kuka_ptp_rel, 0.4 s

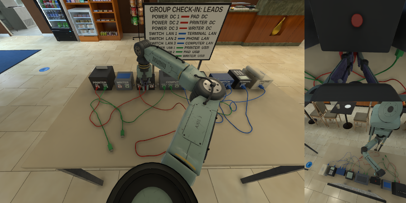R joints 38 97 -82 85 95 -98 45, 799 43 847, 2 0 -100, 4 -100 0, 10. Torso joints 564. Base. Head 0 46. Camera 236 0 1295, 70 0 -72, 0 -100 0

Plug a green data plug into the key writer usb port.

GRIP(30.6)
